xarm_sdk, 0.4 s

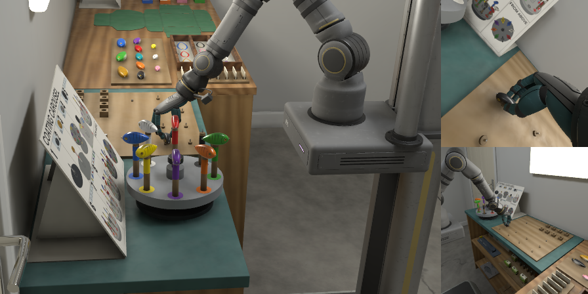R 492 -88 40, 0 0 -100, 100 1 0, 12, tips 12 26 104, 21 50 105, 5 50 105. Base. Camera 619 1561 785, -15 -89 -43, -99 14 5
arm.set_servo_cartesian([492.1, -87.9, 40.2, 179.8, 0.0, 90.3])
arm.set_gripper_position(121)
arm.move_thumb(12.5, 26.2, 104.4)
arm.move_index(20.6, 50.2, 105.4)
arm.move_middle(5.2, 50.4, 105.2)
base.move(0.0, 0.0, 0.0)

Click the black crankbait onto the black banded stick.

arm.set_servo_cartesian([492.1, -87.7, 42.3, 179.9, 0.0, 90.3])
arm.set_gripper_position(0)
arm.move_thumb(13.5, 31.2, 103.4)
arm.move_index(20.0, 46.7, 104.3)
arm.move_middle(5.1, 48.0, 104.2)
